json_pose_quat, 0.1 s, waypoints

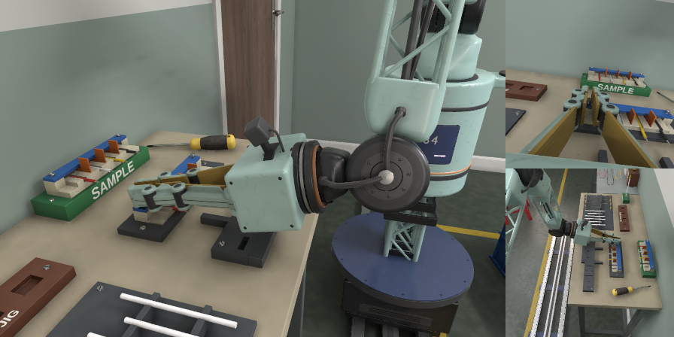R 774 -492 60, -1 -97 -25, -100 1 0, 8. Base. Camera 1170 -202 336, -85 -27 -46, -29 96 -2
{"arm": {"position": [0.774, -0.492, 0.060], "rotation": [0.436, 0.555, -0.561, 0.433], "gripper": 0.008}, "base": [0.000, 0.000, 0.000]}

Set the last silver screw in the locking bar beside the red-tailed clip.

{"arm": {"position": [0.773, -0.492, 0.055], "rotation": [0.437, 0.550, -0.563, 0.435], "gripper": 0.005}}
